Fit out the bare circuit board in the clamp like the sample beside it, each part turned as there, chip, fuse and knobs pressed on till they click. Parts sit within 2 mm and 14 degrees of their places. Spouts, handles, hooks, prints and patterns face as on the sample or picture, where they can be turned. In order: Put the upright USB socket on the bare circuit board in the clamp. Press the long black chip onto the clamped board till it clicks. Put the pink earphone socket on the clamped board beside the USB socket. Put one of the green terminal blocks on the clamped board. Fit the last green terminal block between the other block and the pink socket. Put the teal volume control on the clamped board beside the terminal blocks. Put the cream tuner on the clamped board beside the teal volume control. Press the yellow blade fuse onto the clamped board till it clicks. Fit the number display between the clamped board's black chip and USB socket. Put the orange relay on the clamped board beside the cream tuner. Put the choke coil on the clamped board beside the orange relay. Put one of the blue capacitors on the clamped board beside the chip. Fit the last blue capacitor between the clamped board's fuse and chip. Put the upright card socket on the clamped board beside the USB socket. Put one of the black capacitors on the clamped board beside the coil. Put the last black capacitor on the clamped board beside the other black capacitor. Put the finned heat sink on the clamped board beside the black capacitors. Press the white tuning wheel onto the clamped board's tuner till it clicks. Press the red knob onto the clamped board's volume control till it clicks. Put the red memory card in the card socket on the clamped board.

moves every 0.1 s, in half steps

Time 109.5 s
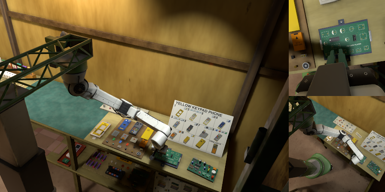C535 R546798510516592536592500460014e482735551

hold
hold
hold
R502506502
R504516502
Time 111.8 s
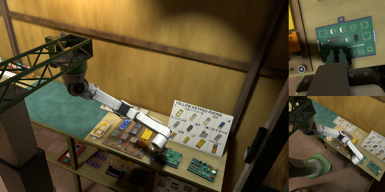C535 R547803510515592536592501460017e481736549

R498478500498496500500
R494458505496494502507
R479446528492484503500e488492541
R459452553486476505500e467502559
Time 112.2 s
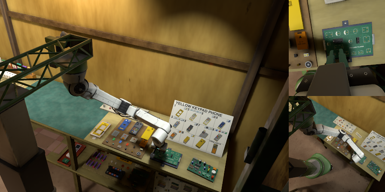C535 R544795514511594532595500468019e480735553

R443468573484470505500e440518569
R434488585484468505500e420530567
R430498590484468505500e408534560
R432500592484468503500e403530554
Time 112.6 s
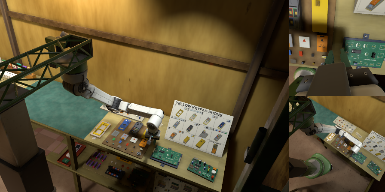C535 R530792532502598522599500490024e465741567

R432500590486468501500e404526544
R432502590488466501500e405524536
R434500591490466501500e407518532
R434500593492468499500e414498543
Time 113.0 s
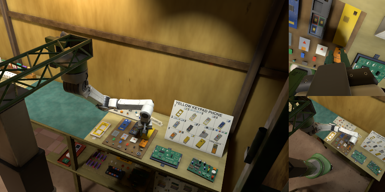C535 R517792551499599513599500514024e444746575

R434500593494468499500e416488547
R434500595494468499500e417478549
R434500593494468499500e419482537
R434500593496468500500e418490521
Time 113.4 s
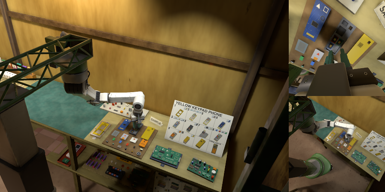C535 R503793571497600508593500536024e426742585

R434500593498468500500e421498507
R434498593498468500500e425496504
R434498593498468500500e432494502
R434500593498468500500e438494501
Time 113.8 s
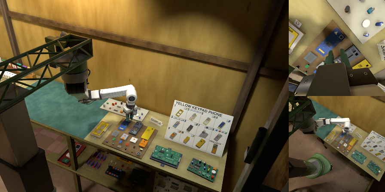C535 R489793590496600506582500557024e410742586

R434500595498468500500e442492499
R436498595500468500500e448490498
R436498595500466498500e454490498
R436500593498468498500e458490498
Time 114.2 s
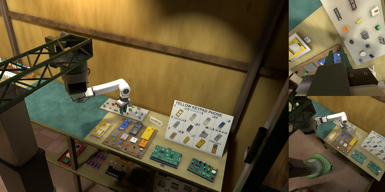C535 R475793610496600504566500575024e399740586

R434502593498468498500e464490499
R436506591498468496500e472490500
R445522582498470496500e480496496
R456538566498472496500e491504493
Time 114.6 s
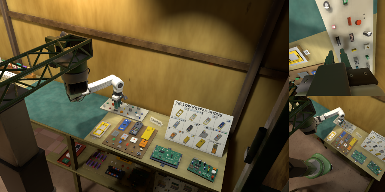C535 R463796628498600501548500588024e393738585

R473548538498478496500e499510490
R488544517500486498500
R498530504500494498500
R500516500
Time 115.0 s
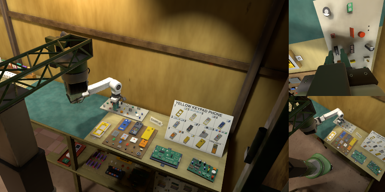C535 R460803632500600500540500592024e393740583

hold
hold
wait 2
R500508498
R498514498500498500500
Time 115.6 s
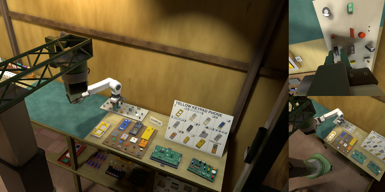C535 R460805632500600500540500592024e393741583

R498514498
R500508500
hold
R500502500
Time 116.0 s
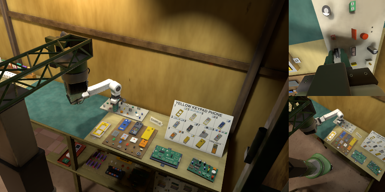C535 R460807632500600500539500592024e394741582

R500500498500500500476
hold
hold
R500500500
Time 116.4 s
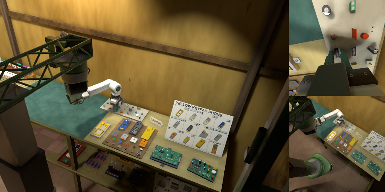C535 R460807632500600500539500592021e393741582

hold
hold
hold
hold
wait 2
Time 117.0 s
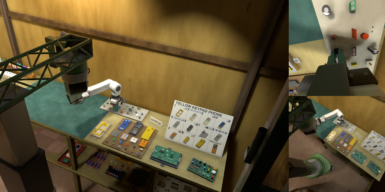C535 R460807632500600500539500592011e394742582

R500480500500508500500
R502460498500516500500
R507444491500526500500
R514442481500534500500
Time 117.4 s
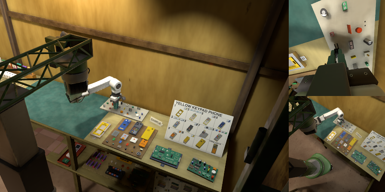C535 R461798631500600500551500586011e392739584

R525450470500538500500e494478520
R534464461500538500500
R538478451500538500500
R541490447500540500500
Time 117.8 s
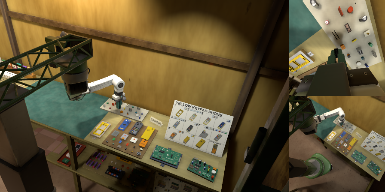C535 R468792622500600501573499568011e392736587

R543496447498540500500
R543498449498540502500e521496512
R543500447500538500500e523494514
R543500447500538500500
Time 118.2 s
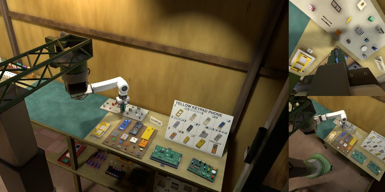C535 R477792611500600500590500545011e396736589

R543500447500538500500
R545500448500540500500
R543500447498540500500
R543498447498540500500
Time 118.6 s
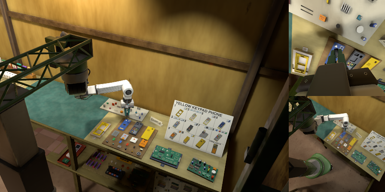C535 R485792601500600500598500521011e403736591

R543498447500538500500e535492513
R543500447500538498500e539490513
R543500449500538498500
R543500447500540500500
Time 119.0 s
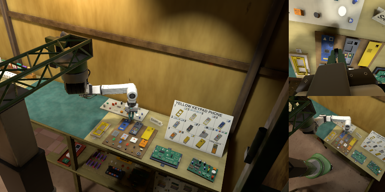C535 R495792589500600500599500489011e411734593

R543498447500540500500
R543498447500538500500
R543498447500538500500
R545500448500540500500
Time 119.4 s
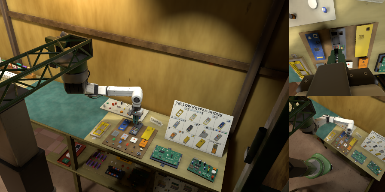C535 R504792578500600500592500461011e421733594

R543500449500540500500e554488505
R543500449500538500500e554486503
R543500447498538498500e556488499
R543498447498538498500e557490495
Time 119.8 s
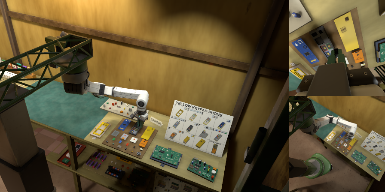C535 R512792568500600500580500440011e433731594

R543498447500540500500
R543500447500540500500
R543500447500538500500
R543498449500538500500
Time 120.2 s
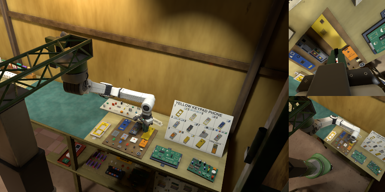C535 R522792556500600500556500417011e446729592

R543498447500540498500
R543500447500540498500
R543500447500538500500
R543500447500538500500e562482475
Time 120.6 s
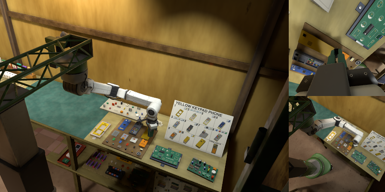C535 R531792545499600500531500405011e458727587

R543498447500538500500e559480473
R543498449500540498500e557482471
R543500447500540500500
R543500449500538500500
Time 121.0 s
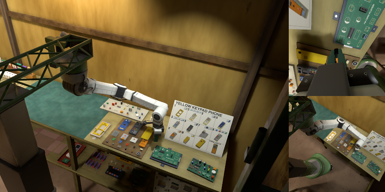C535 R540792534499600500502500400011e470723581

R543502447498538500500
R541508449500538498500
R538518453500540498500
R536528459500538500500
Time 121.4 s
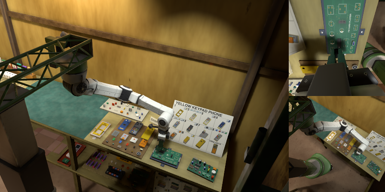C535 R548795524500600500474500403011e480721571

R523538472500532500500
R511540485500522500500
R502530496500512498500
R500514500
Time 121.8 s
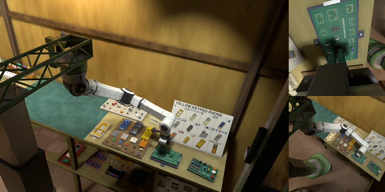C535 R551802521500600500461500408011e484723565

R500504500
hold
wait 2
R500502500e504494500
R500506500
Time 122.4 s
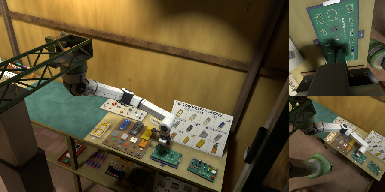C535 R551802521500600500461500408011e484723565

R500508500
R498510500
R500506500
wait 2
R500510500
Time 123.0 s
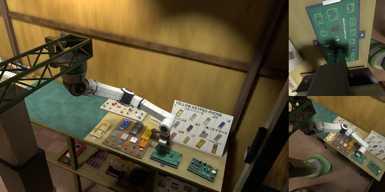C535 R551803521500600500461500408011e484723565

R500516500
R500522500
R498526500
hold
hold
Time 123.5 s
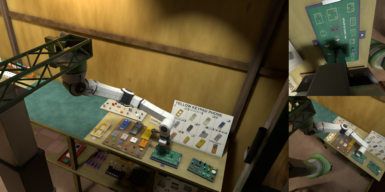C535 R551803521500600500461500408011e484723564

R500514500
R500504500
R500500500
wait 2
R500500500500500500510
R500500500500500500504
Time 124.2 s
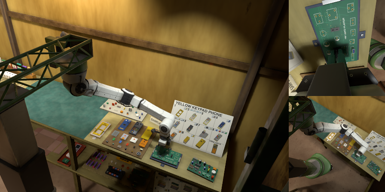C535 R551803521500600500461500408011e484723565

hold
hold
hold
hold
hold
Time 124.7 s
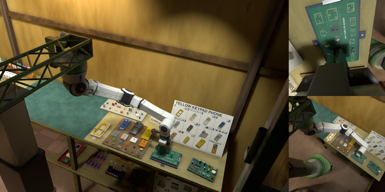C535 R551803521500600500461500408015e484723565

R498478500
R494458505500500500509
R475448530
R451454556e456486570
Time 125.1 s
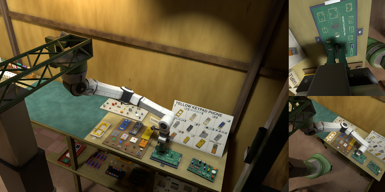C535 R548797523500600500461500408015e482721569

R433470575e435492581
R427488582e421498577
R422498586e414504571
R422500586e410502566
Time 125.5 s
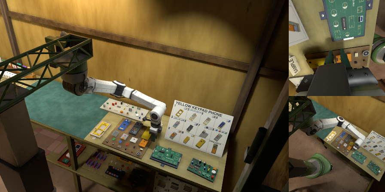C535 R534793540501600500461500408024e466720586

R422500586e408498560
R422500586e405494554
R422500588e404490548
R422500588e404488542
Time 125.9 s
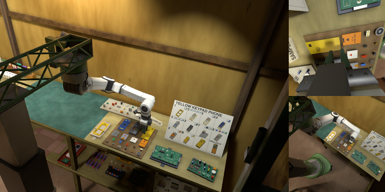C535 R518793558500600500461500408024e446720598

R422500586e403486536
R422500586e403484530
R422498586e404480524
R424498586e406480518
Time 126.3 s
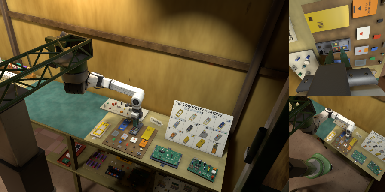C535 R501793577500600500461500408024e425716604

R422500586e409480512
R422500588e411478508
R422500586e415476505
R424500586e420476499
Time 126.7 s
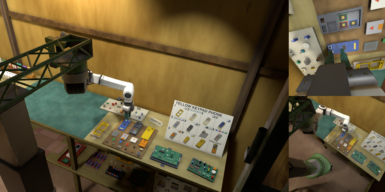C535 R487793593500600500461500408024e406712606

R424500586e426478496
R422498586e430478492
R422500586e435480490
R424498586
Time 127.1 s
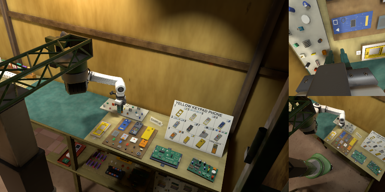C535 R469793613500600500461500408024e391707605

R424500586
R424502586
R429512578
R438524569e481502490
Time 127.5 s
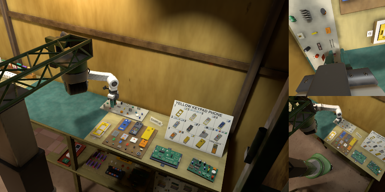C535 R453794631500600500461500408024e382706602

R460534545500502500500
R480538522
R495530506500500500500
R500516502
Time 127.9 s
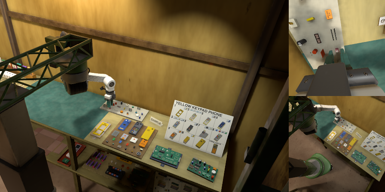C535 R448801637500600500460500408024e382709601

R500504500
hold
hold
hold
R500516498
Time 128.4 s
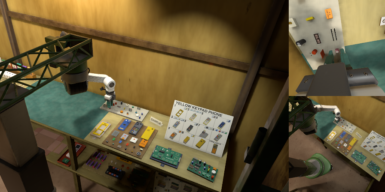C535 R448801637500600500460500408024e382709601

R500532498500498500500
R500528498
R500514500
hold
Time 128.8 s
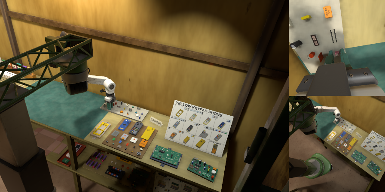C535 R448806637500600500461500408024e383712600

hold
hold
R500498500502500500485
hold
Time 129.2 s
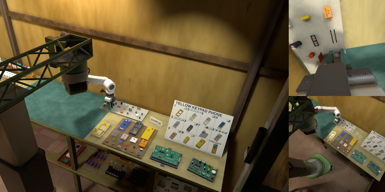C535 R448807637500600501461501408024e383712600

R500500500500500500500
hold
hold
R500500498500500500496
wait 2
